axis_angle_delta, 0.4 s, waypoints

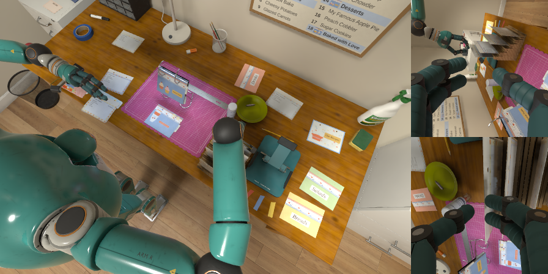R 477 -402 279, 36 -2 -93, -93 4 -36, 11, tips 0 -15 145, 12 14 147, -12 14 146. L 332 58 353, 7 -96 -28, -11 28 -95, 29, tips 0 24 145, 12 -23 146, -12 -23 147. Base. Camera 218 -458 948, 28 20 -94, 55 -83 -1

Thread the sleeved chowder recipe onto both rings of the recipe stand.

right position: 0.2 0.1 -4.0; rotation: 0.08 -0.27 0.96 0.3; gripper: 1.2; thumb: 0.0 0.0 0.0; index: 0.0 0.0 0.0; middle: 0.0 0.0 0.0
left position: -0.1 -0.2 0.0; rotation: -0.94 0.35 -0.04 0.1; gripper: 3.0; thumb: 0.0 0.0 0.0; index: 0.0 0.0 0.0; middle: 0.0 0.0 0.0
base: 0.0 0.0 0.0
